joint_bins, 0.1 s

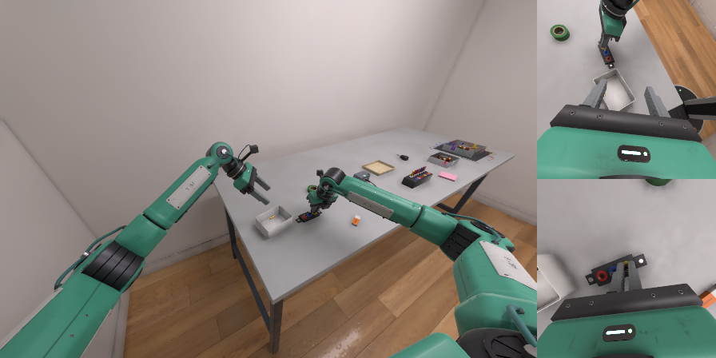R joints 53 60 -55 98 -118 79 34, 645 -408 34, 33 0 -94, -2 -100 -1, 8. L joints 71 -1 -53 67 -89 85 -51, 625 -176 188, -24 -66 -71, -94 34 1, 70. Torso joints 567. Camera 141 -30 578, 80 -26 -54, -31 -95 0

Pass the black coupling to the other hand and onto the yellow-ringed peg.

128 128 128 128 128 127 128 0 128 128 128 128 128 128 128 163 128
